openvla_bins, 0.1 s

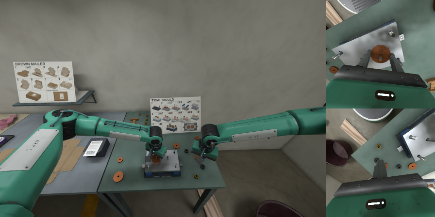R 199 277 577, 1 81 59, -91 -24 34, 0. L -40 299 654, 0 81 59, -87 -30 40, 56. Base. Camera 720, 0 -81 -59

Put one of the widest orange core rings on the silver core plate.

128 128 128 128 128 128 0 128 129 129 128 128 128 106 128 128 128
